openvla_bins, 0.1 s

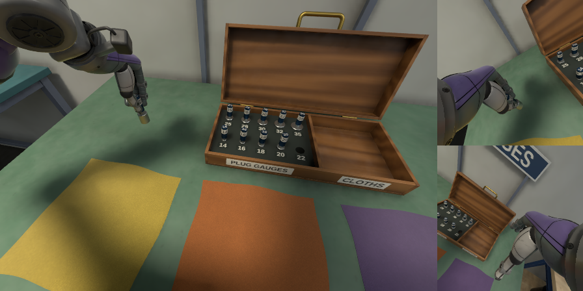R 390 -123 87, 0 66 75, 15 -74 65, 96, tips 15 -12 123, 21 106 124, 4 106 125, -13 107 122. L -175 -94 394, 0 66 75, -3 75 -66, 7, tips 15 -34 124, 21 -56 126, 4 -56 126, -13 -50 122. Base. Head 9 49. Camera 387, 0 -66 -75

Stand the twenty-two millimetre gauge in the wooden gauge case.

128 128 128 128 128 128 255 128 128 128 128 128 128 128 128 128 128 128 128 142 128 128 128 129 130 0 128 128 128 128 128 128 128 128 128 128 128 128 128 128 128 128 128
